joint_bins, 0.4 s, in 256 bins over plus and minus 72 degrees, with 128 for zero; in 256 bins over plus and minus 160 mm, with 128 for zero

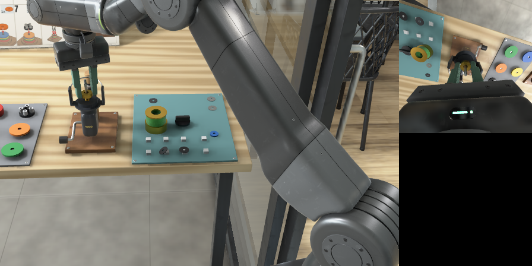R joints -35 59 43 0 78 -154, 661 337 145, 0 0 -100, -15 99 0, 25. Torso joints 502. Base. Camera -300 379 734, 76 -25 -60, -29 -96 4

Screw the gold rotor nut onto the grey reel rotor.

128 129 128 128 127 128 44 128 128 128 128
